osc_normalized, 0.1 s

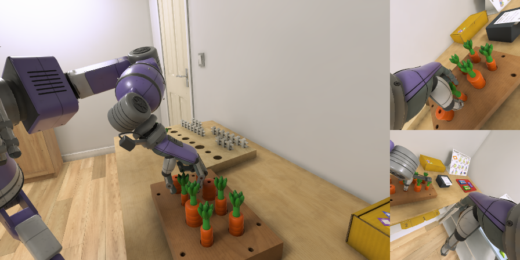R 355 16 282, 0 0 -100, 100 0 0, 96, tips 15 -12 123, 21 106 124, 4 106 125, -13 107 122. L 505 286 93, -1 2 -100, -76 -65 0, 41, tips 15 -19 125, 24 -75 125, 6 -75 125, -10 -41 65. Base. Camera 781 -59 391, -53 78 -32, 84 55 -5

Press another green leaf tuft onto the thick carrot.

[0.000, 0.000, 0.000, 0.000, 0.000, 0.000, -1.00, 0.000, 0.000, 0.000, 0.000, 0.000, 0.000, 0.000, 0.000, 0.000, 0.000, 0.000, 0.000, -0.004, -0.006, 0.006, 0.000, 0.000, 0.000, 0.17, 0.000, 0.000, 0.000, 0.000, 0.000, 0.000, 0.000, 0.000, 0.000, 0.000, 0.000, 0.000, 0.000, 0.000, 0.000]
